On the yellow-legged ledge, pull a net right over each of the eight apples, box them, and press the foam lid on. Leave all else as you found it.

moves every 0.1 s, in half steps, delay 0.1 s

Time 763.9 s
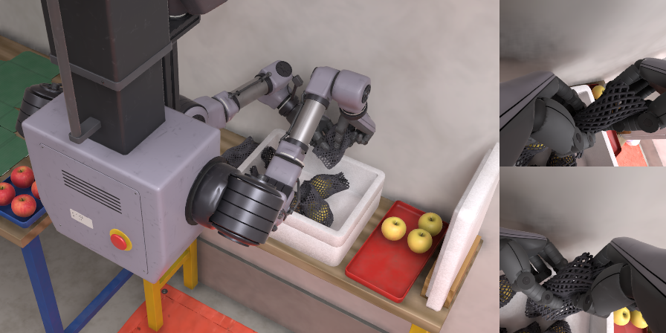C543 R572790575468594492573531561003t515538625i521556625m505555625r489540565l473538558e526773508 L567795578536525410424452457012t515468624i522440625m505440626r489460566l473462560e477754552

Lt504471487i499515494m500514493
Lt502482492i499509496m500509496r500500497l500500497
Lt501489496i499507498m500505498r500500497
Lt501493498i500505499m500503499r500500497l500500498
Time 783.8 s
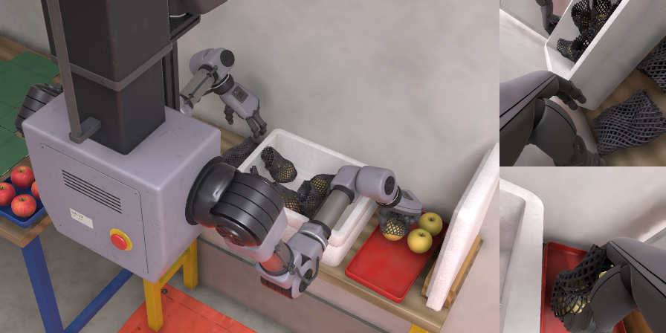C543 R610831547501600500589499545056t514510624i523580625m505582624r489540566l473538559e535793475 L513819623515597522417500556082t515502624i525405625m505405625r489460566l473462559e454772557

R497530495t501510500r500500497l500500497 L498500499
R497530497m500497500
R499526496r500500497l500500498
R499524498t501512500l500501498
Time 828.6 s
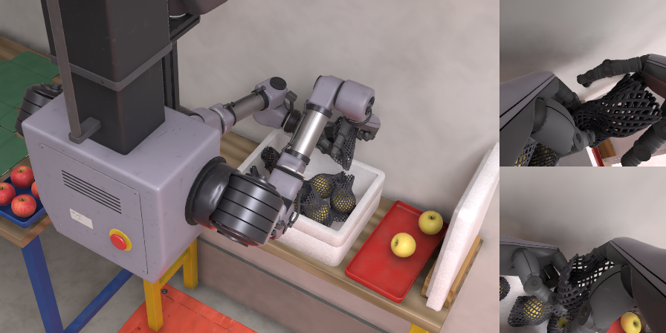C543 R577784574481598501561512578096t515489623i526606624m505606625r489540566l473537560e527777504 L573796575548512413417475451006t515466624i521446625m505445625r489460565l473462559e475759550

R519418493
R519422493
R519420493
R516438495
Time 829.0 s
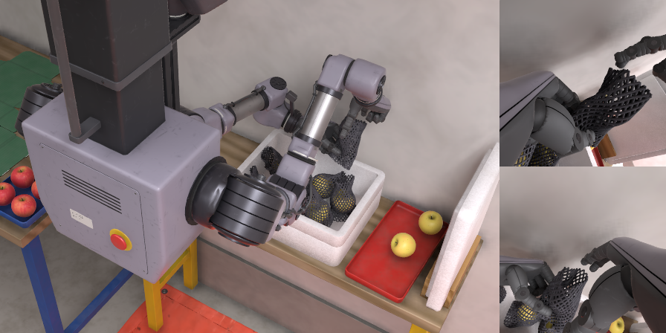C543 R581768573481598501561511578096t515488623i526606624m505606625r489540566l473537560e534770508 L574795575548512413417475451006t515466624i521446625m505445625r489460565l473462559e475759550

R509466497
hold
hold
hold
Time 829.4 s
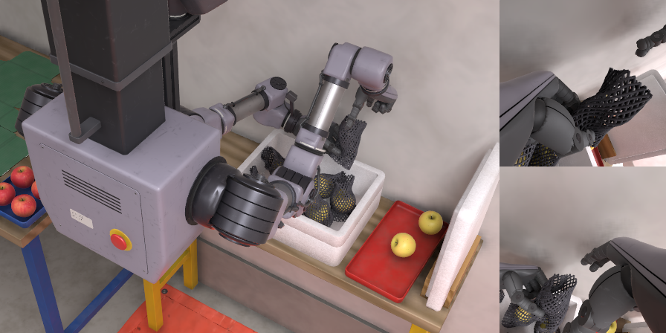C543 R582764572481598501561511578096t515488623i526606624m505606625r489540566l473537560e536768510 L574795575548512413417475451006t515466624i521446625m505445625r489460565l473462559e475759550

hold
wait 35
R498508499501504502500 L496504505513502498500
R496520499503508505500 L495506509526506497500
R493534496503512509500 L495508511532508497500
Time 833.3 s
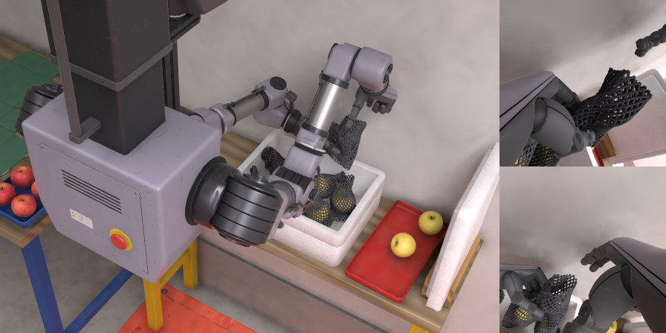C543 R582764572480598501562512578096t515488623i526606624m505606625r489540566l473537560e536768509 L573796575548514413416476450006t515466624i521446625m505445625r489460565l473462559e475759550

R492542498503516511500 L495508509530508499500
R490552499503514509500 L496508505521504498500
R485558500
R483558501501502502500
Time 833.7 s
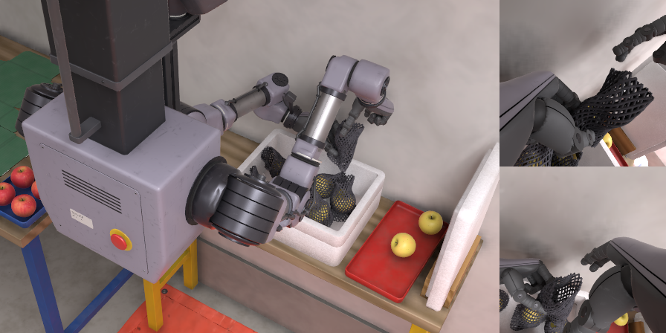C543 R579774572474596506568514572096t515488623i526606624m505606625r489540566l473537560e532775505 L572798577544531416414488451006t515466624i521446625m505445625r489460565l473462559e475758550

R486556504
R489550507
R490546505
R492538506
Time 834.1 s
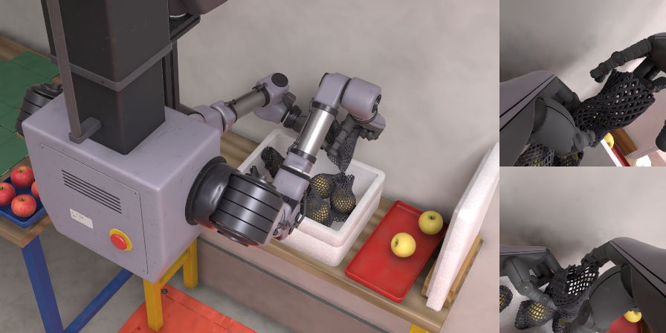C543 R577784573473596506568515572096t515488623i526606624m505606625r489540566l473537560e528778502 L572798577544531416414488451006t515466624i521446625m505445625r489460565l473462559e475758550

R494526505
R498512501
hold
hold
